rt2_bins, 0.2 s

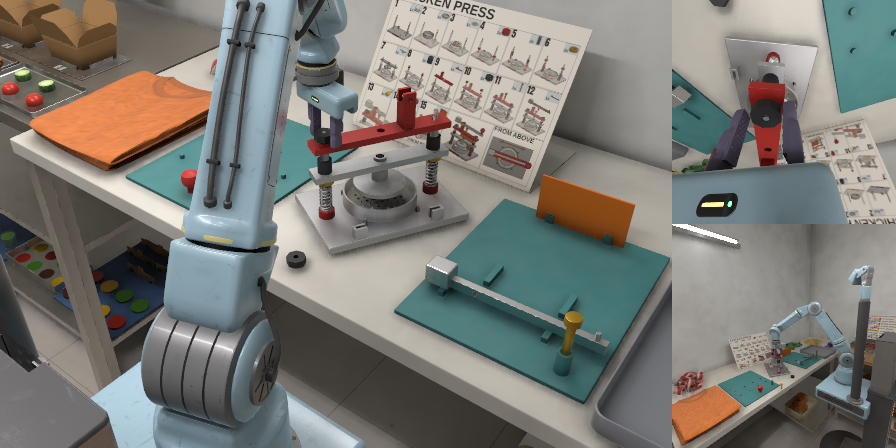R 519 245 1028, 1 2 -100, 21 98 2, 41. Base. Camera -248 -421 1580, 62 51 -59, 63 -78 -2

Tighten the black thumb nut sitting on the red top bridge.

0 121 128 128 126 128 214 110 128 128 128
